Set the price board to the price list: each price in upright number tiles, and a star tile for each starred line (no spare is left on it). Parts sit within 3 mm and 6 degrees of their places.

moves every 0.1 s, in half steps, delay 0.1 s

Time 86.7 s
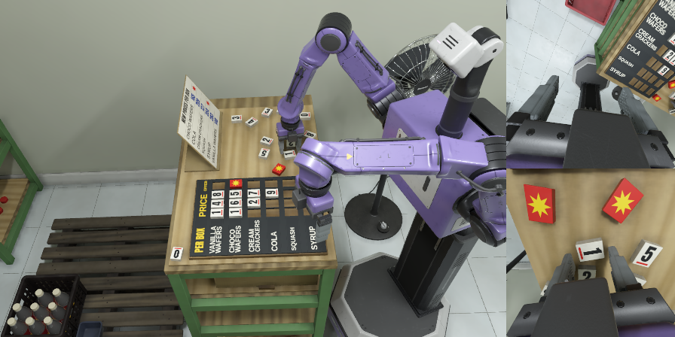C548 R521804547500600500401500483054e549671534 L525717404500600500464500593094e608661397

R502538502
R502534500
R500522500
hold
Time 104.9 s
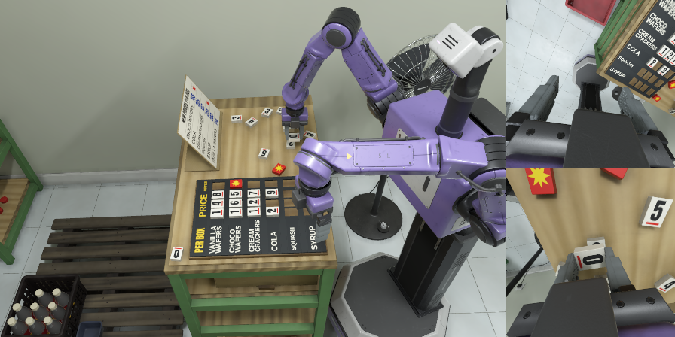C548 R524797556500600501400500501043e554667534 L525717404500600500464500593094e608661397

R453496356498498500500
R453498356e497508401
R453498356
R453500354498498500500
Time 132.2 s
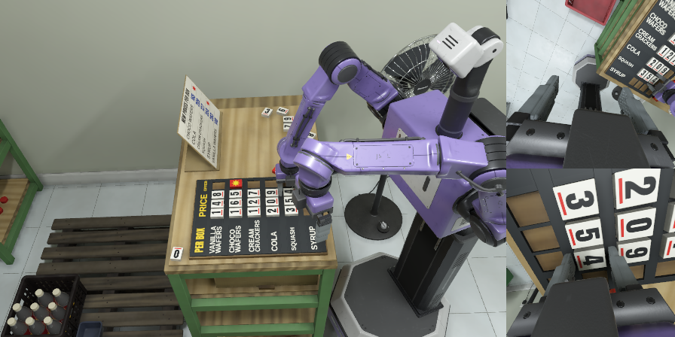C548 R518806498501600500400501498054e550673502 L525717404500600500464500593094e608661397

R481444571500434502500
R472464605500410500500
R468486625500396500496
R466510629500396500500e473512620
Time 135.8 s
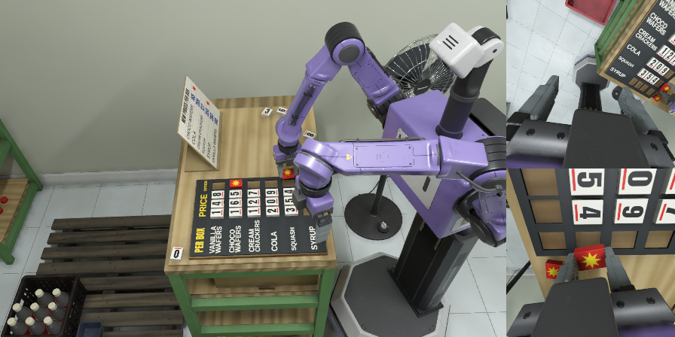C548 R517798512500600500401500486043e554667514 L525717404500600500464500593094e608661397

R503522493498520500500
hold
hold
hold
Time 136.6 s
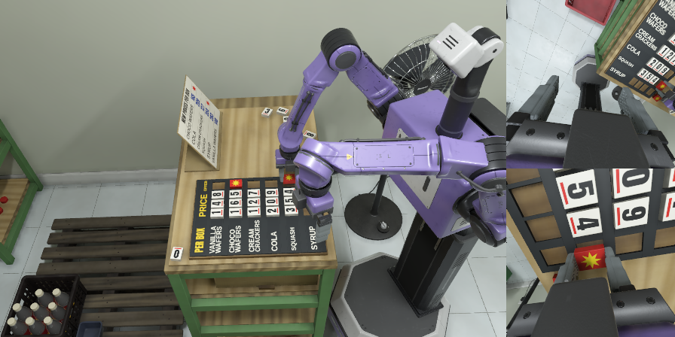C548 R518802510500600500400500499043e551670511 L525717404500600500464500593094e608661397

R500524498
R500516498
R500510498
R500506500
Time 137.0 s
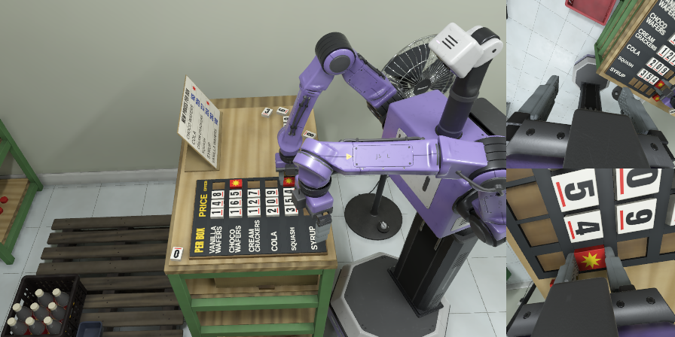C548 R518806510500600500400500498043e548672511 L525717404500600500464500593094e608661397

hold
hold
R500504500500500500500
hold
hold
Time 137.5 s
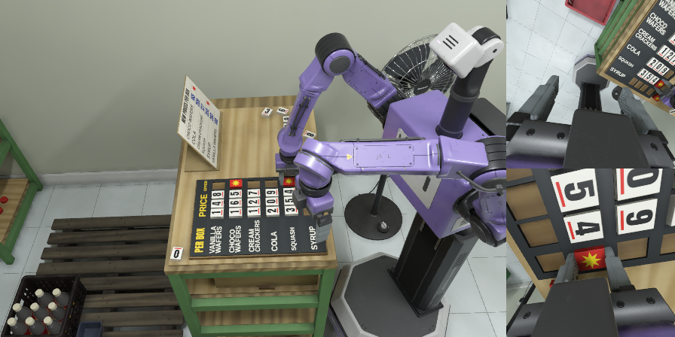C548 R518806510500600500400500498043e547673511 L525717404500600500464500593094e608661397

R500504500500500500511
hold
hold
hold
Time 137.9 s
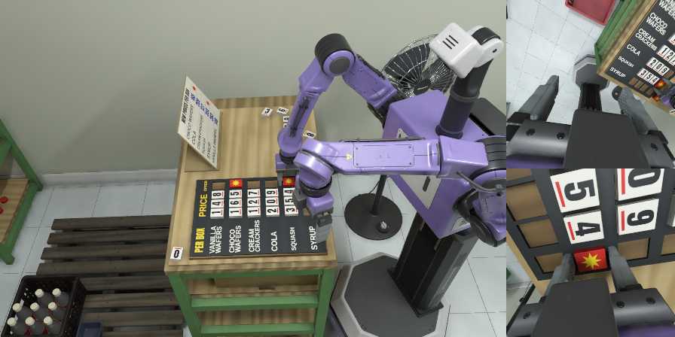C548 R518807510500600500400500498054e547673510 L525717404500600500464500593094e608661397

R502488500
R500468502
R502450520
R504442552500502500500
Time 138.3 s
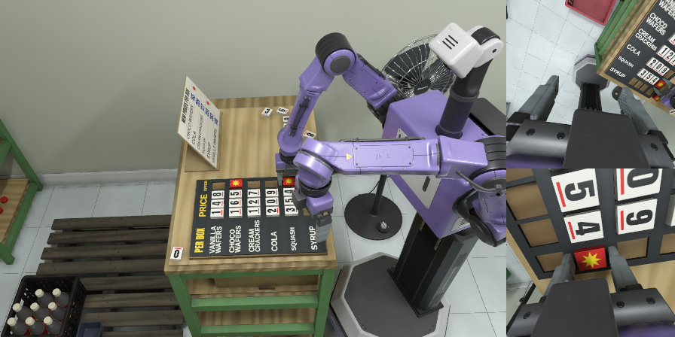C548 R518805510500600500400500498054e548672510 L525717404500600500464500593094e608661397

R509450588500504500500
R510466614
R513484628500506500489e513486577
R512496634e505496578
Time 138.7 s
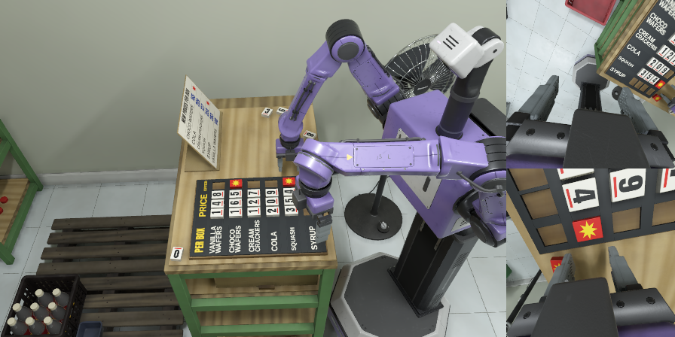C548 R519797521500600500400500500054e555666519 L525717404500600500464500593094e608661397

R513502636500506500500e501504579
R513508636502506500500e500510582
R514514634502506500500e498516582
R513522628e493522579
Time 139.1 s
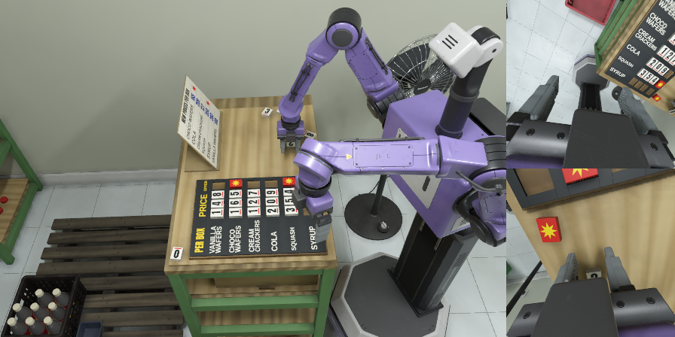C548 R521797542500600499400500503043e555666532 L525717404500600500464500593094e608661397

R510532604502504500500
R506538572
R504536540
hold
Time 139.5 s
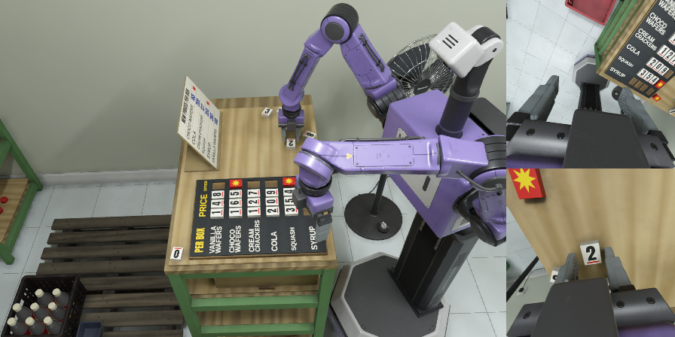C548 R522801560500600499400500505043e554670544 L525717404500600500464500593094e608661397

R501510506
hold
hold
hold
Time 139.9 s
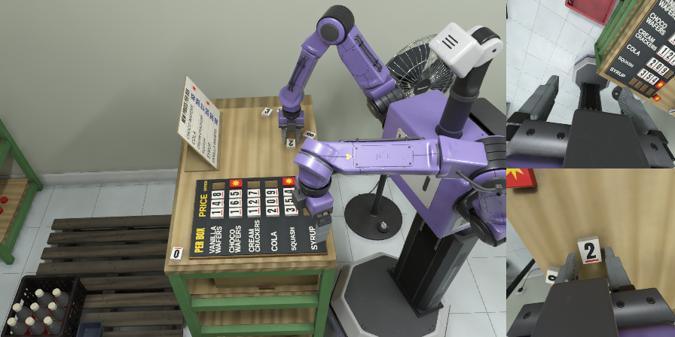C548 R523804562500600500400500505043e552672546 L525717404500600500464500593094e608661397

R500514502
R502528502500502500500
R502536502
R500532500
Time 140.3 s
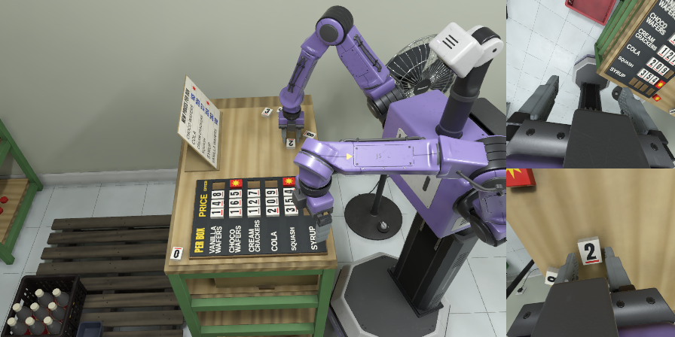C548 R523806562500600500400500506043e551673547 L525717404500600500464500593094e608661397

R500520500
R500510500500500500500
hold
R502500500500500500460
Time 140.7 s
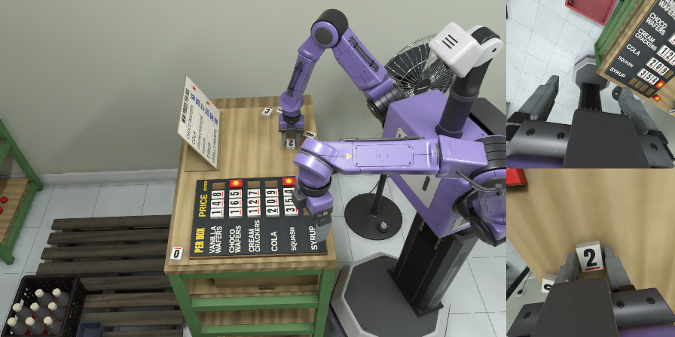C548 R523810563500600500400500506043e548676548 L525717404500600500464500593094e608661397

R502500500500500500460
R500500500500500500460
R500500500500500500490
R500500500500500500490
R500500500500500500490e506500509
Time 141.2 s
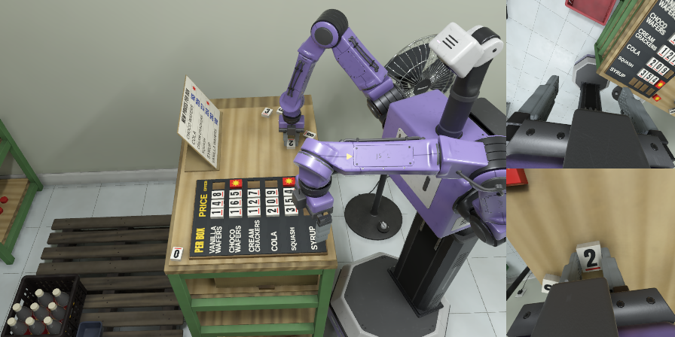C548 R523810563500600500400500506033e548676549 L525717404500600500464500593094e608661397

Re512502520
Re518502529
Re519502535
Re521504537
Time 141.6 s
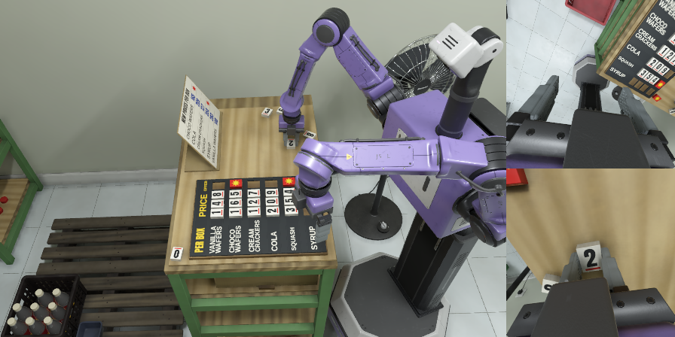C548 R523810563500600500400500506033e550676551 L525717404500600500464500593094e608661397

R500496498e523502536
R500478498e531490522
R498458490500504500500
R494444460500520500500
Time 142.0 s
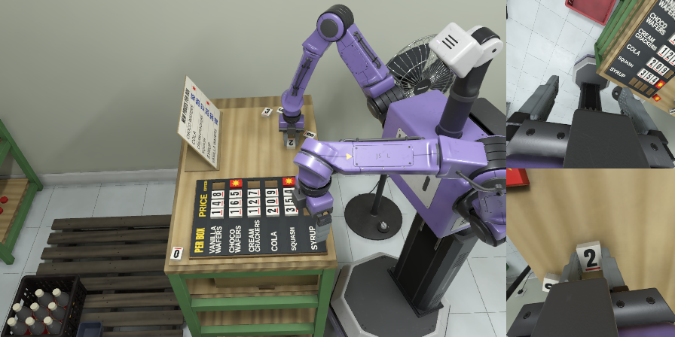C548 R523808562500600500400500507033e554676556 L525717404500600500464500593094e608661397

R491442424500538500500
R491452383500554500500
R494464358500566498500
R502476345500574498500
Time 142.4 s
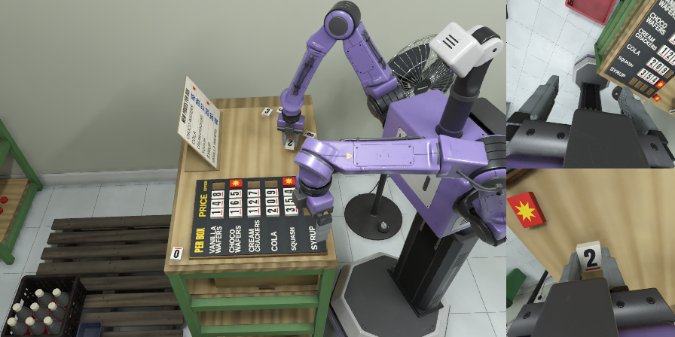C548 R521799550499600500404499527033e557669548 L525717404500600500464500593094e608661397

R509484339498580498500
R515490338498584500500
R519494339498586500500
R525496338498586500500
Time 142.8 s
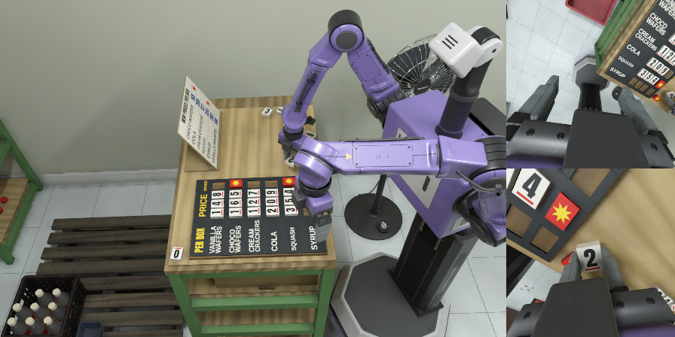C548 R522797525500600501425499566033e556665526 L525717404500600500464500593094e608661397

R527498338498584500500
R533500338498582500500
R538504344496578499500
R543508357496570499500e545514409
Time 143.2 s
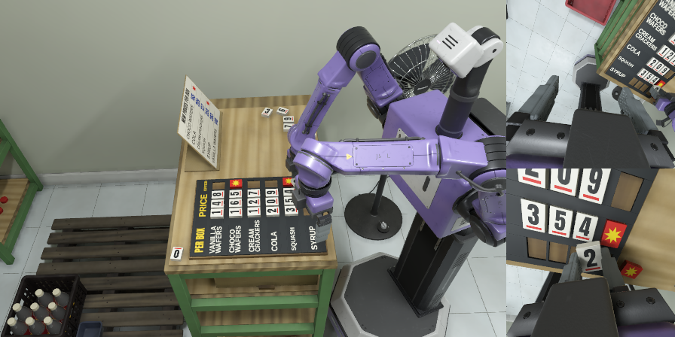C548 R527796499500600501463498593033e561665504 L525717404500600500464500593094e608661397

R543516375496560499500e532516435
R535524409498544500500e508518460
R523530442498530500500e486518478
R513524471e480512494
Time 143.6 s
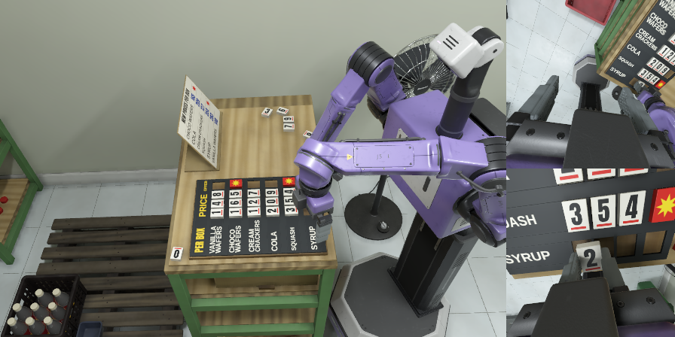C548 R533799480500600501494499600033e567668491 L525717404500600500464500593094e608661397

R506514489498508498500e485508499
R501506496e494504501
Re498502500
hold
